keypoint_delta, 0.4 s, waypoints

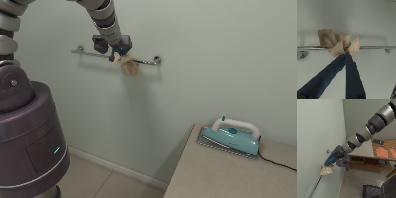R -160 373 1134, 3 60 80, -100 0 4, 1. Camera 1599, -1 52 86, 100 2 0

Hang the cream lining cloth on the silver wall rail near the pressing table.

R487527483506504495515504496
